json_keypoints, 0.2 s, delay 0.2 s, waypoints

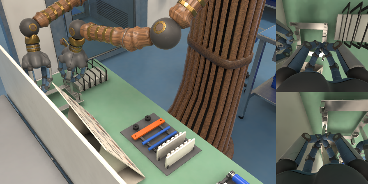R 826 -136 121, 11 39 -91, -81 57 14, 6, tips 0 -13 179, 14 1 179, 0 12 179, -13 0 179. L 679 -160 121, 21 -21 -96, -56 -83 6, 6, tips 0 12 178, 13 1 178, 0 -13 178, -13 1 178. Base. Camera 945 1001 928, -38 -69 -62, -87 49 0
{"right": {"points": [812.4, -182.7, 230.8, 836.1, -143.5, 119.1, 815.2, -128.8, 122.9], "thumb": [0.0, -13.3, 178.7], "index": [14.4, 0.7, 179.0], "middle": [-0.2, 12.2, 178.5], "ring": [-12.7, -0.3, 178.8]}, "left": {"points": [654.1, -135.0, 235.2, 672.1, -170.5, 121.3, 686.4, -149.2, 119.8], "thumb": [0.0, 11.9, 177.9], "index": [12.8, 0.7, 178.2], "middle": [0.2, -13.4, 178.5], "ring": [-13.2, 0.9, 178.1]}, "base": [0.0, 0.0, 0.000]}

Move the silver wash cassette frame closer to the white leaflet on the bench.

{"right": {"points": [765.0, -161.3, 293.2, 786.2, -120.4, 182.0, 770.0, -109.0, 184.9], "thumb": [0.0, 6.6, 165.7], "index": [-14.4, -1.4, 159.1], "middle": [0.8, -14.6, 158.6], "ring": [15.1, -0.3, 158.8]}, "left": {"points": [607.6, -113.1, 298.8, 628.0, -145.9, 184.7, 639.2, -129.3, 183.7], "thumb": [0.0, -6.1, 166.0], "index": [-14.7, 0.2, 159.1], "middle": [-0.3, 14.1, 159.5], "ring": [14.5, 0.3, 159.3]}, "base": [-0.3, -0.1, 0.000]}
